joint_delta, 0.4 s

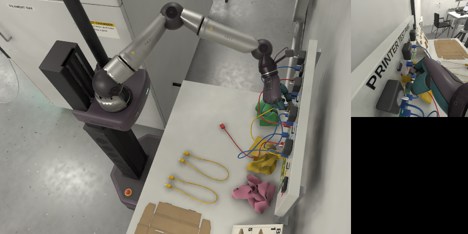R joints -54 71 -62 66 3 49 139, 733 115 305, 70 -9 -71, -13 -99 0, 4, tips 12 34 123, 16 60 125, 6 45 63, -10 43 56, -22 42 51. Torso joints 807. Base. Camera 635 -531 1276, -27 45 -85, 94 30 -14

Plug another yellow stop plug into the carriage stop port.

R500485509532493431466496t506522492i504476490m500500500r500499500l501499501 B500500500
